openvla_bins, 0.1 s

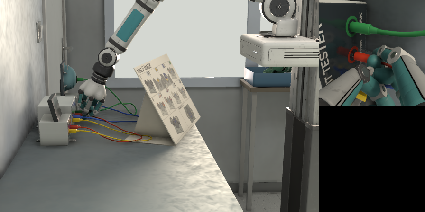R -295 37 1998, -43 87 24, 61 48 -63, 17, tips 0 31 90, 11 -1 147, 3 7 145, 8 -7 129, 18 4 106. Base. Camera 515, 1 -98 -22

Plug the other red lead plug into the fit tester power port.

127 128 128 128 128 128 3 128 128 128 128 128 128 128 128 128 128 128 128 128 128 128 128 128 128
